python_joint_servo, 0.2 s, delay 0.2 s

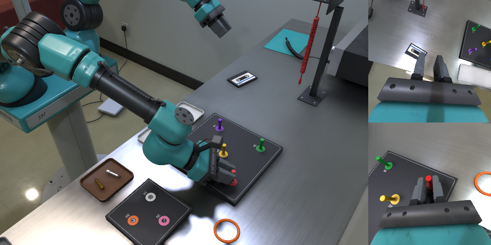R joints -5 62 61 61 11 90, 893 -91 895, 76 42 -50, 49 -87 1, 17. L joints 12 17 124 -155 15 -45, 628 317 1057, 75 5 -66, 7 -100 1, 23. Camera 1122 -577 1543, -45 60 -66, 81 59 -2
right.servo_j([-0.087, 1.075, 1.072, 1.060, 0.185, 1.568])
right.gripper.move(0.017)
left.servo_j([0.208, 0.291, 2.165, -2.700, 0.264, -0.778])
left.gripper.move(0.023)

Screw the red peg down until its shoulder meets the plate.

right.servo_j([-0.104, 1.115, 0.998, 0.886, 0.193, 1.755])
